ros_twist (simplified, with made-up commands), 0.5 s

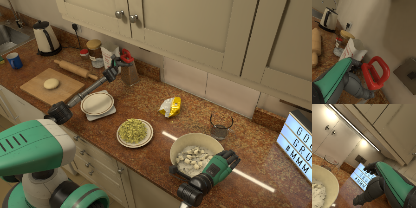R 479 -530 244, 63 -11 -77, 75 -14 64, 89, tips 15 -5 125, 21 99 126, 4 99 125, -12 100 122, -28 100 105. L 884 300 152, 92 -20 -35, -22 -98 -1, 75, tips 16 -1 125, 21 -94 128, 4 -89 125, -13 -90 122, -27 -92 108. Camera -68 -662 1082, 56 44 -70, 58 -81 -4

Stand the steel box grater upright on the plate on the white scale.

right_twist: {linear: {x: 0.000, y: 0.000, z: 0.000}, angular: {x: 0.00, y: 0.00, z: 0.00}}
right_gripper: {position: 0.089}
right_thumb: {thumb_x: 0.000, thumb_y: 0.000, thumb_z: 0.000}
right_index: {index_x: 0.000, index_y: 0.000, index_z: 0.000}
right_middle: {middle_x: 0.000, middle_y: 0.000, middle_z: 0.000}
right_ring: {ring_x: 0.000, ring_y: 0.000, ring_z: 0.000}
right_little: {little_x: 0.000, little_y: 0.000, little_z: 0.000}
left_twist: {linear: {x: -0.004, y: -0.001, z: 0.059}, angular: {x: 0.00, y: -0.01, z: -0.02}}
left_gripper: {position: 0.061}
left_thumb: {thumb_x: -0.003, thumb_y: 0.001, thumb_z: 0.001}
left_index: {index_x: 0.000, index_y: 0.000, index_z: 0.000}
left_middle: {middle_x: 0.000, middle_y: 0.000, middle_z: 0.000}
left_ring: {ring_x: 0.000, ring_y: 0.000, ring_z: 0.000}
left_little: {little_x: 0.000, little_y: 0.000, little_z: 0.000}
